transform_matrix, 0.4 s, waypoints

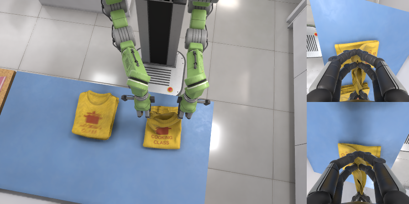R 542 17 950, 23 10 -97, -97 -7 -24, 0, tips 18 -4 147, 18 5 148, -18 9 147, -18 -7 147. L 522 195 949, 24 -6 -97, 97 7 24, 0, tips 19 2 147, 18 -8 148, -18 -8 145, -18 7 147. Base. Camera 810 105 2000, -30 -5 -95, -15 99 -1
right matrix: 0.095 -0.968 0.233 0.542 -0.992 -0.074 0.098 0.017 -0.078 -0.240 -0.968 0.950; gripper: 0.000; thumb: 0.018 -0.004 0.147; index: 0.018 0.005 0.148; middle: -0.018 0.009 0.147; ring: -0.018 -0.007 0.147
left matrix: -0.050 0.968 0.245 0.522 0.996 0.067 -0.063 0.195 -0.077 0.241 -0.968 0.949; gripper: 0.000; thumb: 0.019 0.002 0.147; index: 0.018 -0.008 0.148; middle: -0.018 -0.008 0.145; ring: -0.018 0.007 0.147
base: 0.000 0.000 0.000

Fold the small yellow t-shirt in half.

right matrix: 0.098 -0.962 0.257 0.522 -0.992 -0.074 0.102 0.015 -0.079 -0.265 -0.961 0.922; thumb: 0.018 0.021 0.132; index: 0.018 -0.032 0.122; middle: -0.018 -0.025 0.125; ring: -0.018 0.027 0.124
left matrix: -0.056 0.962 0.268 0.504 0.995 0.076 -0.066 0.195 -0.084 0.263 -0.961 0.922; thumb: 0.019 -0.023 0.131; index: 0.018 0.028 0.124; middle: -0.018 0.023 0.127; ring: -0.018 -0.028 0.124
